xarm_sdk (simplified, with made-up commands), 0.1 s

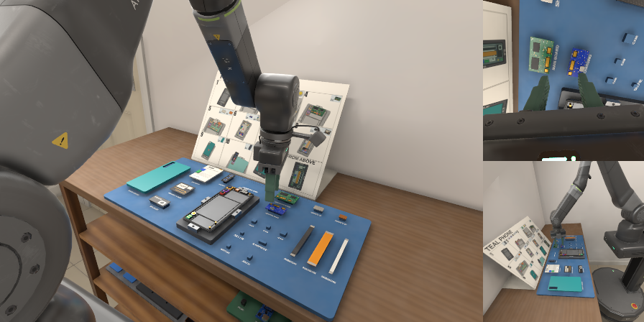R 561 -29 48, 0 0 -100, -98 -19 0, 42. Camera 44 -223 384, 80 43 -43, 48 -88 1
arm.set_servo_cartesian([561.3, -28.6, 48.0, 179.8, 0.1, -79.2])
arm.set_gripper_position(323)

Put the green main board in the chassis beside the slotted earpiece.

arm.set_servo_cartesian([589.5, -50.2, 40.0, 180.2, 0.0, -92.2])
